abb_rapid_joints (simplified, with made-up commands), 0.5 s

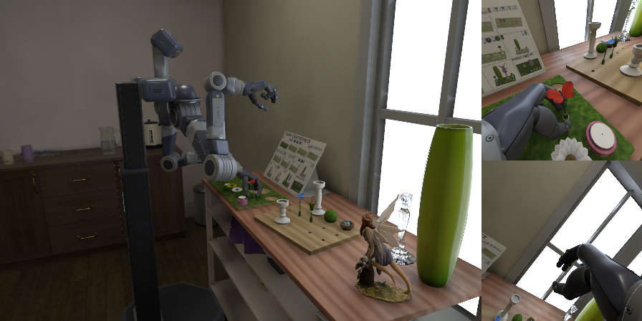R joints 77 62 -13 132 72 -96 17, 381 -342 510, 64 0 -77, 77 0 64, 28, tips 15 26 125, 24 69 125, 6 68 125, -10 40 66, -22 39 60. L joints 42 6 -76 91 20 -45 24, 426 -68 40, -8 -50 -86, -97 24 -4, 28, tips 15 -26 124, 24 -68 125, 6 -69 125, -10 -41 64, -22 -40 56. Torso joints 652. Base. Camera -207 -1559 638, 35 90 -25, 93 -36 -2
T_ROB_R: MoveAbsJ [76.7,62.3,-13.5,132.2,71.6,-96.2,16.9], v10, fine, tool0;
T_ROB_R: g_MoveTo 27.9;
T_ROB_R: Set_thumb [15.2,25.5,124.6];
T_ROB_R: Set_index [23.9,68.6,125.2];
T_ROB_R: Set_middle [6.5,68.4,125.2];
T_ROB_R: Set_ring [-9.7,40.4,65.7];
T_ROB_R: Set_little [-21.5,39.0,59.7];
T_ROB_L: MoveAbsJ [42.5,6.0,-75.7,91.0,19.6,-45.3,24.1], v10, fine, tool0;
T_ROB_L: g_MoveTo 27.7;
T_ROB_L: Set_thumb [14.9,-25.7,124.0];
T_ROB_L: Set_index [23.6,-68.3,125.1];
T_ROB_L: Set_middle [6.2,-68.6,125.1];
T_ROB_L: Set_ring [-9.7,-40.8,63.9];
T_ROB_L: Set_little [-21.9,-39.7,56.2];
Set_torso [651.9];
Set_base [0.0,0.0,0.0];

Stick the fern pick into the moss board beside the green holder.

T_ROB_R: MoveAbsJ [76.2,43.8,-20.9,129.2,63.1,-91.1,2.2], v200, fine, tool0;
T_ROB_R: g_MoveTo 28.4;
T_ROB_R: Set_thumb [15.0,25.6,124.6];
T_ROB_R: Set_index [23.8,68.3,125.2];
T_ROB_R: Set_middle [6.5,68.3,125.2];
T_ROB_R: Set_ring [-9.8,40.9,65.2];
T_ROB_R: Set_little [-21.4,39.2,59.5];
T_ROB_L: MoveAbsJ [48.6,9.1,-71.9,100.0,26.8,-57.0,17.6], v200, fine, tool0;
T_ROB_L: g_MoveTo 28.1;
T_ROB_L: Set_thumb [15.0,-24.9,124.1];
T_ROB_L: Set_index [23.4,-68.2,125.0];
T_ROB_L: Set_middle [6.1,-68.8,125.1];
T_ROB_L: Set_ring [-9.7,-40.5,65.2];
T_ROB_L: Set_little [-20.9,-39.4,58.8];
Set_base [0.0,-0.1,0.0];
